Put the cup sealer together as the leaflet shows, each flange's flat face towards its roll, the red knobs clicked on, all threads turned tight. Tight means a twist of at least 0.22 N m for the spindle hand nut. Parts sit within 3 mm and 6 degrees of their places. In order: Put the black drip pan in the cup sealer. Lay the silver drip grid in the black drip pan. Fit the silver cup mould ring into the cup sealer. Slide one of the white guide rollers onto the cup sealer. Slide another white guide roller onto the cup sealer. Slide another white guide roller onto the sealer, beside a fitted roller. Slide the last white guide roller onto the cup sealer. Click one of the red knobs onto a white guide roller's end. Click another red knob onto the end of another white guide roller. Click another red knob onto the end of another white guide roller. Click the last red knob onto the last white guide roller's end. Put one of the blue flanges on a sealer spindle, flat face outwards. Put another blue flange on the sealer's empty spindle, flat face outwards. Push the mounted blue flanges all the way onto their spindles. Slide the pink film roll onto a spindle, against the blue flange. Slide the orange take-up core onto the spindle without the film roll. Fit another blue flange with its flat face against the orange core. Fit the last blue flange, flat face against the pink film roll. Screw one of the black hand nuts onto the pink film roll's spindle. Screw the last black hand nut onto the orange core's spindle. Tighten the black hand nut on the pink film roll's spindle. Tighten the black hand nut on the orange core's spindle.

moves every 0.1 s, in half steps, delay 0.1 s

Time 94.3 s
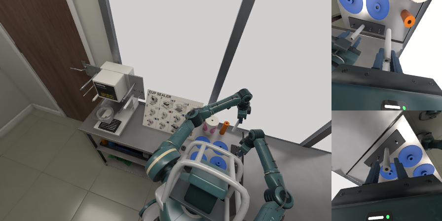C550 R630741367500600500425500434038e629692293 L627708407525597492532500595017e548687394

R500500500500500500462
hold
hold
hold
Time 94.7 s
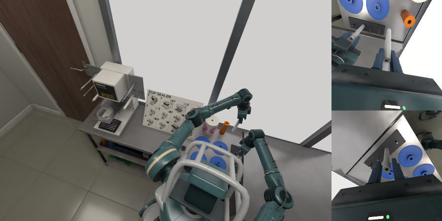C550 R630741367500600500425500434018e629692293 L627708407525597492532500595017e548687394

hold
hold
hold
hold
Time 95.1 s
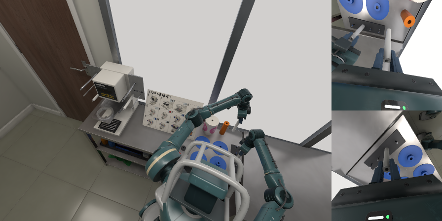C550 R630741367500600500425500434016e629692293 L627708407525597492532500595017e548687394

hold
hold
hold
hold
